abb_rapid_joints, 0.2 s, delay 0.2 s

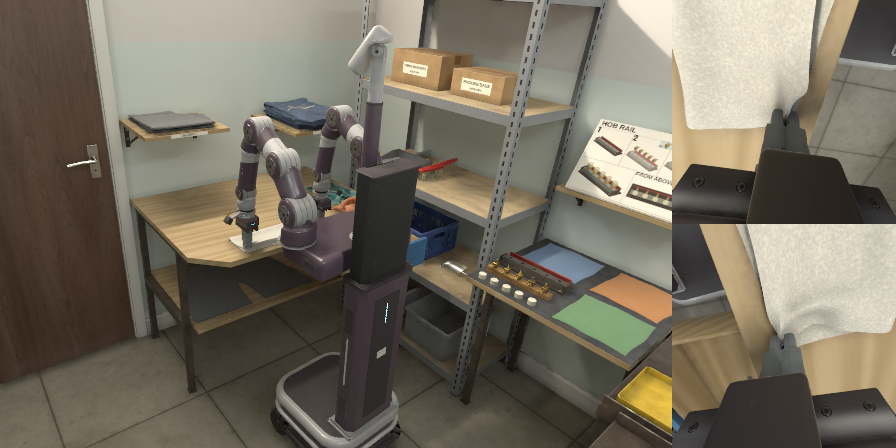R joints -1 32 17 120 1 12 -86, 373 -181 831, -1 0 -100, 100 -6 -1, 3. L joints -1 32 17 117 1 13 -93, 386 180 831, 0 0 -100, -100 6 0, 4. Torso joints 675. Base. Camera -1065 1080 1744, 66 -62 -43, -66 -74 6
T_ROB_R: MoveAbsJ [-1.3,31.5,16.9,119.9,0.9,12.0,-86.1], vmax, fine, tool0;
T_ROB_R: g_MoveTo 2.7;
T_ROB_L: MoveAbsJ [-1.5,32.2,16.9,117.4,0.8,13.4,-92.6], vmax, fine, tool0;
T_ROB_L: g_MoveTo 4.3;
Set_torso [674.8];
Set_base [0.0,0.0,0.0];

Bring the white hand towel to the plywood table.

T_ROB_R: MoveAbsJ [0.1,31.5,18.0,121.0,-1.3,9.6,-86.0], vmax, fine, tool0;
T_ROB_R: g_MoveTo 17.7;
T_ROB_L: MoveAbsJ [-1.7,32.4,18.0,118.1,-0.9,10.9,-90.8], vmax, fine, tool0;
T_ROB_L: g_MoveTo 14.3;
